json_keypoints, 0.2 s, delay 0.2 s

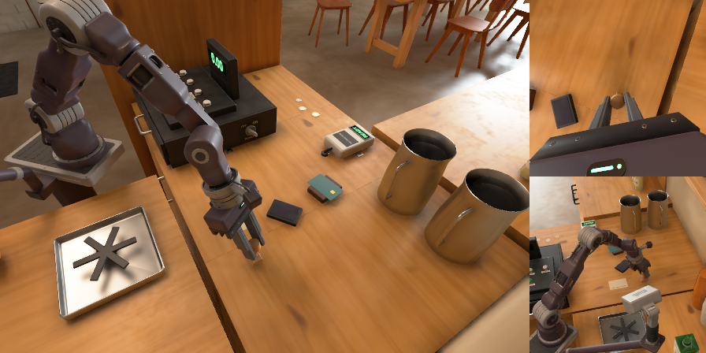R 623 -127 62, 34 -8 -94, -23 -97 0, 28. Camera 725 -431 613, -18 67 -72, 96 26 1
{"arm": {"points": [582.0, -117.6, 174.8, 628.2, -103.5, 62.3, 617.1, -150.1, 62.2]}}

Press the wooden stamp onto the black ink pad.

{"arm": {"points": [597.3, -60.3, 211.2, 640.8, -45.6, 98.7, 636.8, -83.4, 98.7]}}
